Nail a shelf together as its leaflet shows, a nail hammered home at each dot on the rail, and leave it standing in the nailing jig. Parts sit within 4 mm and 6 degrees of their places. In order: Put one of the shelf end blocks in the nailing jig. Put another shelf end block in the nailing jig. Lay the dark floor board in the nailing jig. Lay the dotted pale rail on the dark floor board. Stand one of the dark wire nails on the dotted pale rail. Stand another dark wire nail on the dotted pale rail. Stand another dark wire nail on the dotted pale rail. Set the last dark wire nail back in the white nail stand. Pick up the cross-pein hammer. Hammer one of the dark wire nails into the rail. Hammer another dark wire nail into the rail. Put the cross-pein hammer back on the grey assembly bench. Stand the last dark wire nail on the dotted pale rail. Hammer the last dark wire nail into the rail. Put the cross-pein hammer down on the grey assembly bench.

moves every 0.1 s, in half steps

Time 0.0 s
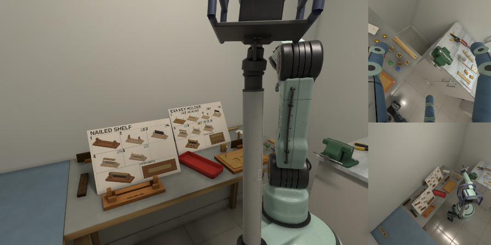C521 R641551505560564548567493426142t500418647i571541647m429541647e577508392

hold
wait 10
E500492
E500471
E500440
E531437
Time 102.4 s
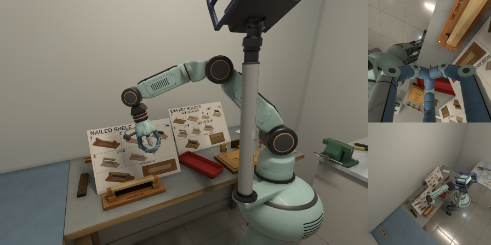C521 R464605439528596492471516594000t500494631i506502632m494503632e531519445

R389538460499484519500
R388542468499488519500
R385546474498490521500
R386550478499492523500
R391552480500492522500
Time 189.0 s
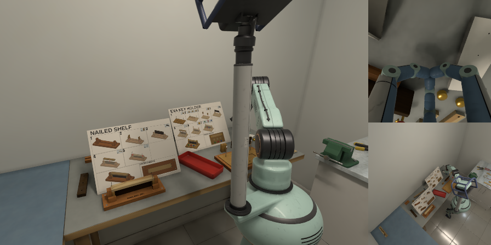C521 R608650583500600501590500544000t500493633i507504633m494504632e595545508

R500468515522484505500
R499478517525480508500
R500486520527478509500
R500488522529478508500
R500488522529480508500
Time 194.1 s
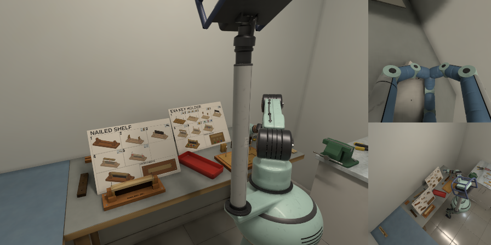C521 R606649612437531572558457569000t500494632i506503633m494503632e618570510

R503502497
R502504496m503497497
Ri495498497
hold
hold
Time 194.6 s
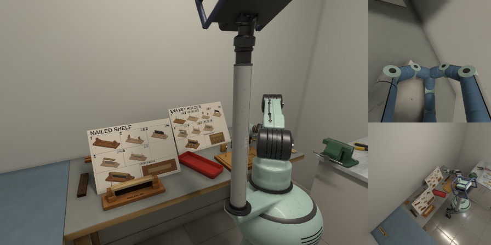C521 R606649611437531572558457569000t500494632i506503633m494504632e618570510

R501502498t500502499i498499499m501498499
R500500500t500500499i499500500m501500500
R500498500t500498500i502501500m498501500
Rt500495500i504502500m496502500
R500496500t500492500i508505500m492505500
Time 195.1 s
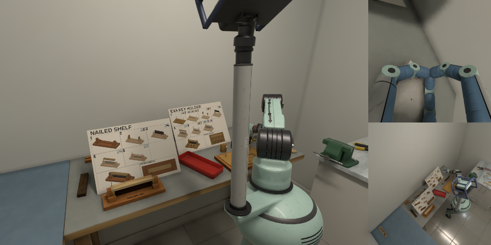C521 R606649611437531572558457569001t500492632i507504633m493504632e618569510

Rt500493500m491505500
R500498500i504502500
Rm497501501
hold
Rm499499501
R500500500
R500492500
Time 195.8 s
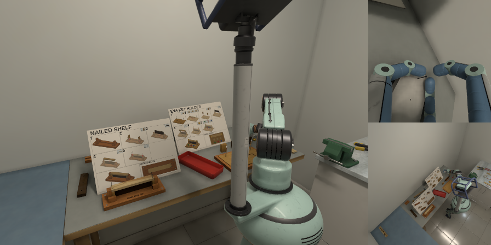C521 R606648611437531572558457569015t500485632i514508633m486509632e618569510

R500482500498500499500
R503472499492504494500m501499500
R505466493485508489500m501500500
R504464491480510485500
R506464490475512483500
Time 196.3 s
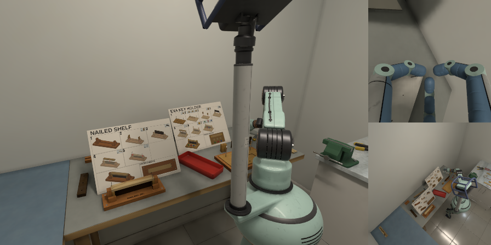C521 R607641610444542571559460570015t500485632i514508633m486508633e615556508

R506466490475514481500
R506466490475514481500
R506470492478512484500
R504478495485508489500
R503490499492504494500
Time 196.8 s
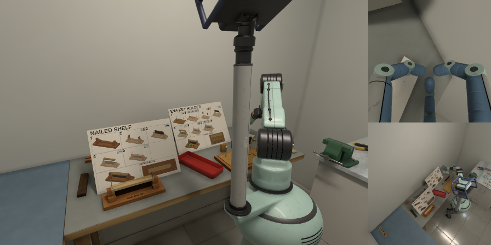C521 R609634608459563566561465571015t500485632i514508633m486508633e609541503

R502498501
hold
hold
hold
B503495500
B507487500
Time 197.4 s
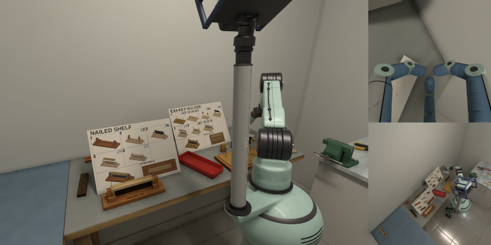C521 R609633608460564566562466571015t500485632i514508633m486508633e609541503

B512479500
B515473500
B515472500
B514476500
B511482500
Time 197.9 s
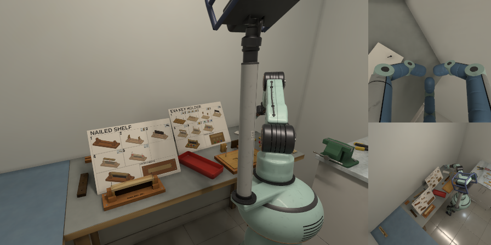C521 R619634621460564566562466571015t500485632i514508633m486508633e618541515

B505490500
hold
hold
hold
hold
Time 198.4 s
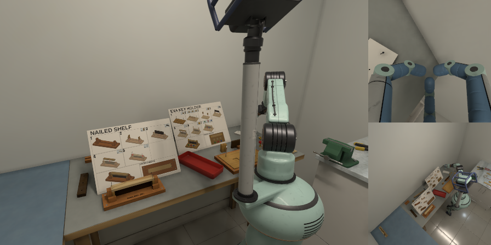C521 R620633622460564566562466571015t500485632i514508633m486508633e619541518

hold
hold
hold
R490488492488506493500
R482476486473510487500
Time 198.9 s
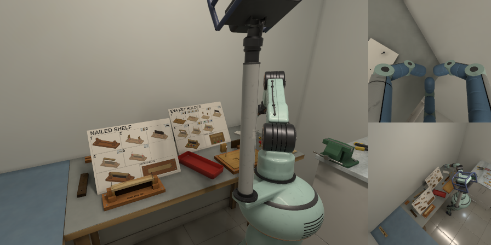C521 R620633622462567564562467571015t500485632i514508633m486508633e618539517

R474470480465514481500
R472472478457518478500
R470480479455520479500
R472492480452520480500
R472506478451520482500
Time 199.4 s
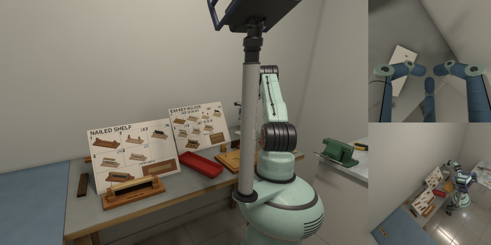C521 R613628616485592537569483571015t500485632i514508633m486508633e606533516

R474518478450520484500
R476534479452520484500
R479548483458518487500
R486548488473510493500
R493540495
